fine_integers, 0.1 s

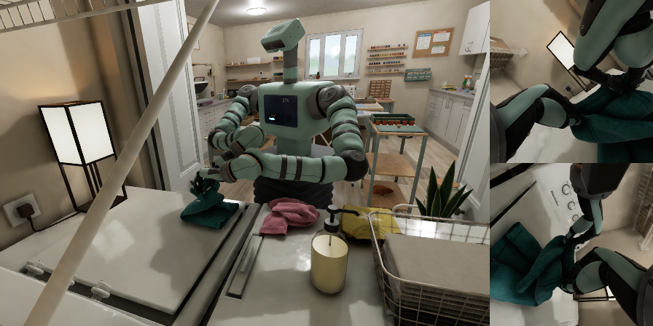R 472 36 129, 23 -46 -86, 97 5 23, 0, tips 11 30 105, 17 41 105, 2 43 107. L 552 75 128, 23 -45 -86, -58 65 -49, 0, tips 12 -33 106, 19 -44 106, 5 -44 106. Base. Camera 886 690 470, -61 -71 -35, -75 66 -6
47189,3566,12900,18641,18478,-2263,0,1105,2991,10544,1688,4136,10518,234,4267,10668,55243,7526,12776,-10203,27939,-7979,0,1204,-3272,10564,1871,-4360,10594,473,-4441,10577,0,0,0

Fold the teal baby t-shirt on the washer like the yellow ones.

47848,2125,14788,18921,18760,-2123,0,1556,5661,9446,1618,2592,9836,422,3197,10090,55933,6219,14754,-10244,28105,-7333,17,1499,-5943,9385,1554,-2524,9688,423,-3591,10166,0,0,0
